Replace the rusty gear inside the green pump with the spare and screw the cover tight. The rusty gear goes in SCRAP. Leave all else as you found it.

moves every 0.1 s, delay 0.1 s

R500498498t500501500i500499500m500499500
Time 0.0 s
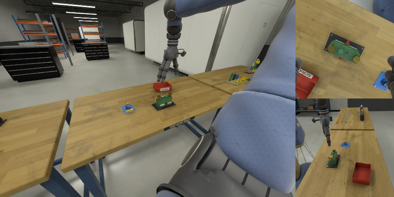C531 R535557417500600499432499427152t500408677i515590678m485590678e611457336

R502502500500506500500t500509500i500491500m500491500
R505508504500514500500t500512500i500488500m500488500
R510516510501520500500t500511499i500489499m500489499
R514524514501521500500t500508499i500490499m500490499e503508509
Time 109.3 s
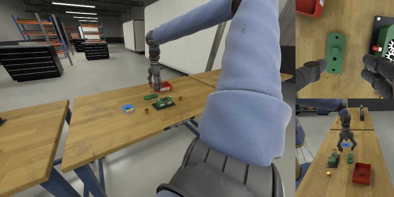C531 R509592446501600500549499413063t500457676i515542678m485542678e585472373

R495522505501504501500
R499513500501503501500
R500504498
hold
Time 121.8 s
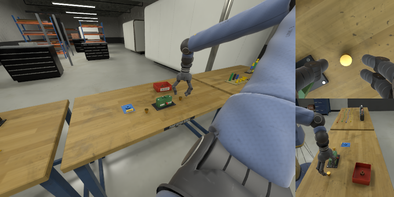C531 R567602438500600500599500489054t500461677i515538678m485538678e620474348

R500514499t500505500i500495500m500495500
R500512498i500496500
R500509498t500503501i500496501m500497501
R500506499t500500501i500500501m500499500
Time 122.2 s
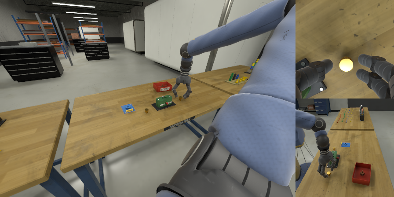C531 R567608438500600500599500489044t500467676i515533678m485532678e621477350

Rt500509498i500493499m500493499
Rt500501500i500497500m500498500
Rt500507498i500494499m500495499
Rt500497501i500500501m500501501
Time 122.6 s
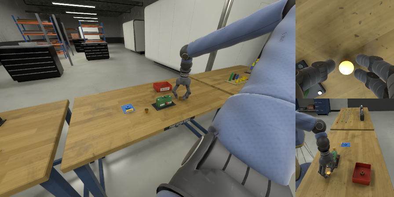C531 R567610438500600500599500489034t500472676i515528678m485528678e621477351

Rt500503500i500496500m500496500
Rt500503501i500496500m500496500
Ri500495500m500495500
Rt500504500i500495500m500495500
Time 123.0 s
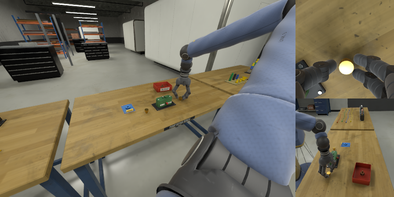C531 R567610438500600500599500489027t500475676i515524678m485524678e621477351

Rt500504500i500495500m500496500
Rt500504500i500495500m500495500
Rt500504500i500495500m500495500
Rt500499500i500495500m500501500
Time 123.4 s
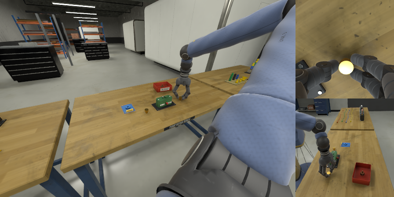C531 R567610438500600500599500489019t500478677i515519678m485520678e621477351

Rt500503499i500498499m500498499
Rt500510496i500495497m500493497
Rt500513495i500493497m500491497
Rt500511496
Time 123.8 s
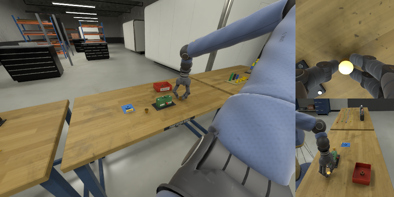C531 R567610438500600500599500489017t500480676i515518678m485520678e621477351

hold
Ri500492497
Rm500491497
Rt500510496
Rt500511496
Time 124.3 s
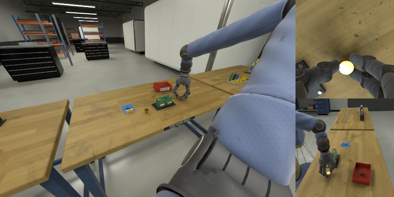C531 R567610438500600500599500489016t500480676i515518677m485520678e621477351

Ri500491497m500490497
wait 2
R500494498t500512496
R500485498
R499473498500493500500m500489496
R497461498500482500500
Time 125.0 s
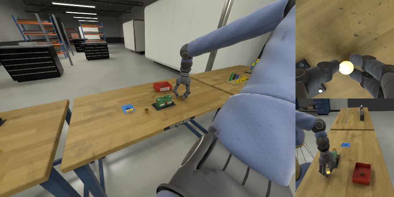C531 R567606438500600500600500490016t500480676i515518677m485520678e620474348

R490455494500472499500t500514494i500489496m500488496
R481454489500467499500
R471464484499466500500
R462478480499466500500
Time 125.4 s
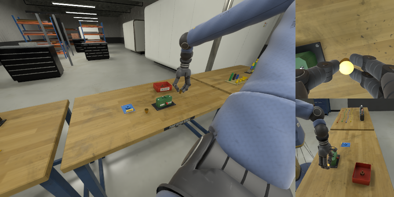C531 R562588435501600501595499532016t500481676i515518677m485520678e612461341

R458493478499466500500e495501506
R460502479499465500500e500508512
R471509484499470501500
R483511490500477501500
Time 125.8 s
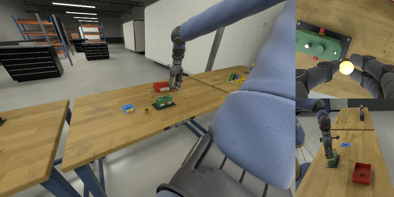C531 R545586427501600500567499575016t500481676i515518677m485520678e608459343

R493508495500486501500
R498503497500494500500
hold
hold
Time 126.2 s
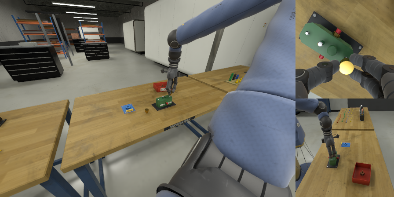C531 R542590425501600500552500585016t500481676i515518677m485520678e607460344

hold
R500501500500496501500
R500503500500492501500
R500504499500494500500
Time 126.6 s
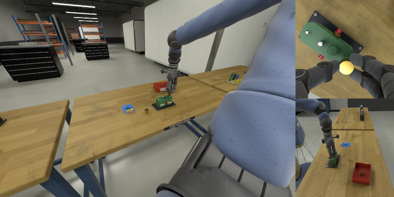C531 R542591425500600500547500588016t500481676i515518677m485520678e608460345

R500503498
R500502498
R500500499500501500500
R500499499500507500500
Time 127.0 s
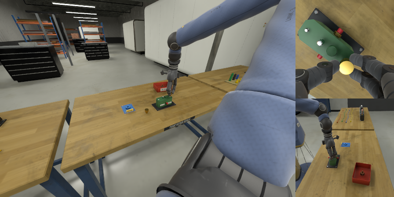C531 R542593425500600500546500589016t500481676i515518677m485520678e607460345

R500499499500515500500
R500499499500529501500
R499499499500542501500
R500499499500548500500
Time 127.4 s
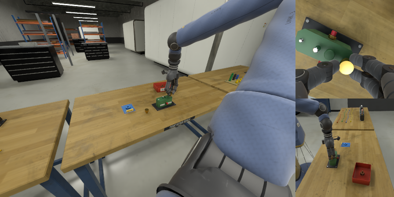C531 R542593426500600500578501563016t500481676i515518677m485520678e611464347

R500499499500548500500
R500499499500548500500
R500499499500549500500
R500499499501549500500
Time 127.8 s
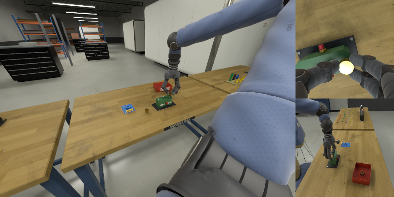C531 R542593426500600500600500495016t500481676i515518677m485519678e615471350

R500499499501549500500
R501499499500548501500
R501499499500548501500
R501499498500549500500
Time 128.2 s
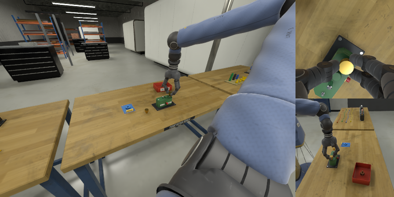C531 R542593426499600500572500430016t500480676i515518677m485519678e620477352

R501499498500549500500
R501499498500549500500
R501499498500549500500
R501499498500548500500
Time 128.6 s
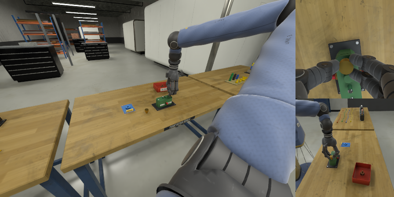C531 R543593426500600500507500400016t500480676i515517677m485519678e623483354

R501499498501548500500
R501499498501547500500e503507503
R500499498500546500500e496492498
R500499497500546500500
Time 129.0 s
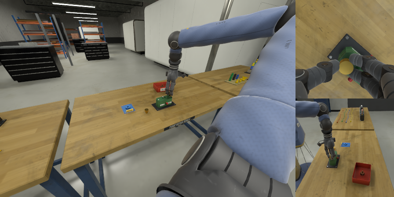C531 R543593426500600500441500420016t500480676i515517677m485519678e624484355

R500499497500547500500e503507502
R501499497500548500500t500514495i500491497
R500499497500547500500e498497499
R500499497501546500500e497492497
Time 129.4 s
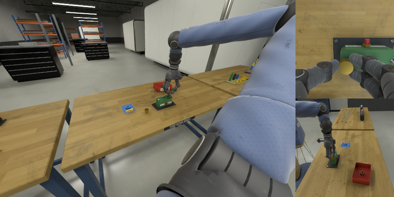C531 R543593426500600500403500477016t500480676i515517677m485519678e624485354

R500499497501546500500
R500499497500547501500
R500499497500547501500e501504502
R499499498500546500500e494490498
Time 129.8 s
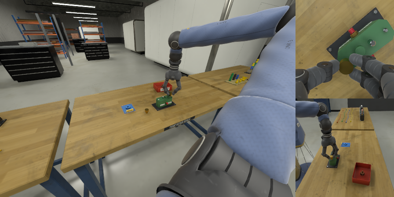C531 R543593425499600500411499545016t500480676i515518677m485519678e625486354

R499498497500546500500
R499498498500545500500
R499498498500545500500e503510505
R499497498500545500500e495493499
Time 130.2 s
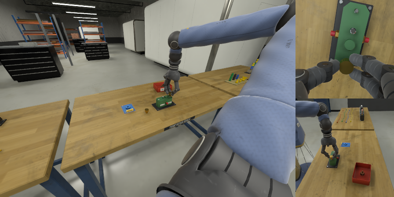C531 R543593425500600500459500591016t500480676i515518677m485519678e625486355

R499496498500545500500e495490498
R499496498500543500500e500501502
R500496498501529501500e503507503
R500496498501512500500
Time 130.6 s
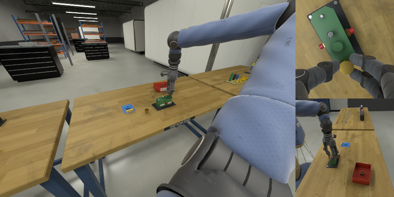C531 R542593425500600500515500599016t500481676i515518678m485520678e624485354

hold
hold
R500498498500500500500
hold
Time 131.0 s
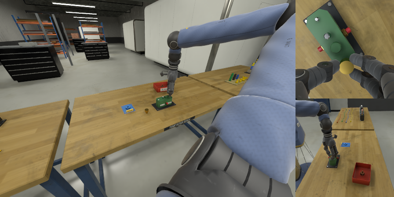C531 R542593425500600500518500598016t500481676i515518678m485520678e624485355

hold
hold
R500498498500500500500
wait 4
R500497498500498500500t500507497i500494498m500493497e498496499
R500496498500495501500t500501500i500499500m500499500e495490496
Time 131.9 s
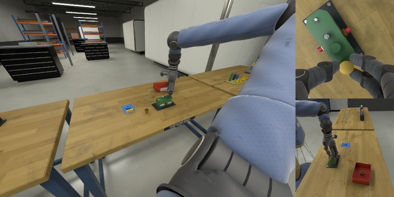C531 R542593425500600500519500598016t500481676i515518678m485520678e624484354

R501496499500490500500t500499500i500501500m500501500e491483493
R502497499500484500500t500497500i500502500m500502500e491485495
R501497499500471500500t500497500i500504500m500504500
R502498500500458500500t500495500i500506500m500506500
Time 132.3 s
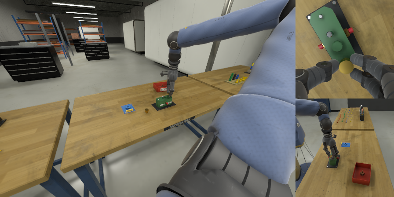C531 R543593425500600500500500600021t500478676i515521678m485522678e620477352

R501499499500452500500t500495500m500504500e492489496
R501498499500451500500
R500498499500452500500e496495499
R500498499500454500500
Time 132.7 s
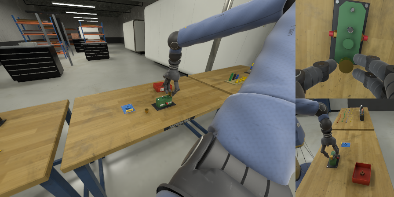C531 R543592425500600500435500576031t500473677i515526678m485526678e617472350

R501499500500455500500
R501498500500454500500
R500498499500453500500
R500498499501452499500
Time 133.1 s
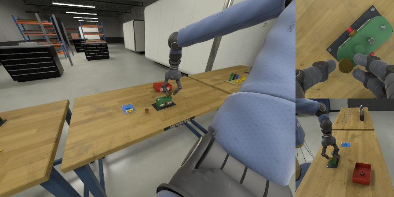C531 R543593426500600499402500517031t500472677i515526678m485526678e614468348

R500499499501452499500
R499499500500451500500e487488498
R499498500500450500500
R499498499500450500500
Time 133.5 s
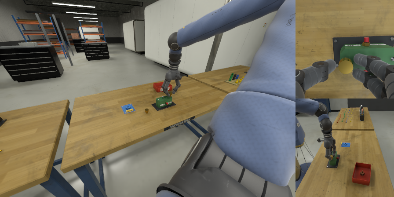C531 R543593426500600500415500447031t500472677i515526678m485526678e608462346

R500498499500450500500
R500498499500450500500e484487498
R499498499500449500500
R499498499500449500500
